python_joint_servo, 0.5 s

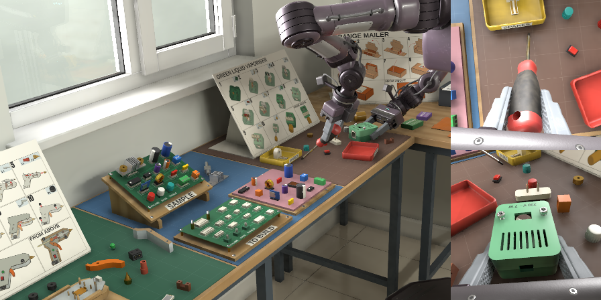R joints 61 45 -121 84 13 25 -124, 454 -67 758, 20 87 -45, 97 -23 0, 66. L joints 91 67 -124 136 -53 -43 -31, 351 227 854, 38 2 -93, 4 -100 0, 33. Torso joints 743. Base. Camera -827 1508 1478, 75 -56 -36, -62 -78 -6
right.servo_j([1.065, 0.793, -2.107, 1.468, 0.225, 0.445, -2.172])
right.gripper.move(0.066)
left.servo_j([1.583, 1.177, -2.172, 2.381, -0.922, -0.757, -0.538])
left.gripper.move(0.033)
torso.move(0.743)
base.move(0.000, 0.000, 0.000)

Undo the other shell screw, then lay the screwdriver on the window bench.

right.servo_j([1.064, 0.793, -2.106, 1.468, 0.226, 0.446, -2.173])
right.gripper.move(0.056)
left.servo_j([1.468, 1.004, -2.189, 2.154, -0.956, -0.453, -0.497])
left.gripper.move(0.029)
